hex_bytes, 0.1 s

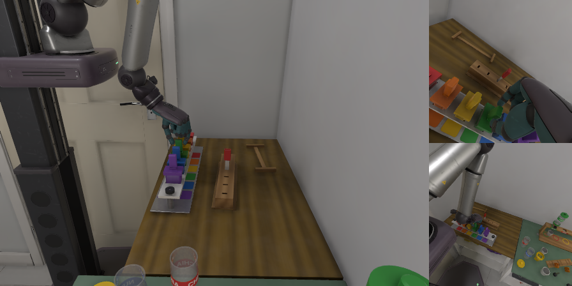R -111 355 785, 2 100 3, 100 -2 -6, 15, tips 15 27 124, 15 68 126, 7 45 63, -10 43 56, -22 41 51. Camera 493, 0 42 91, 100 -1 0

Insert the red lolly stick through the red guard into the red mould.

80A86D77C800800800CF48007CF8008008338008007F382B8017EF8398047EA83D
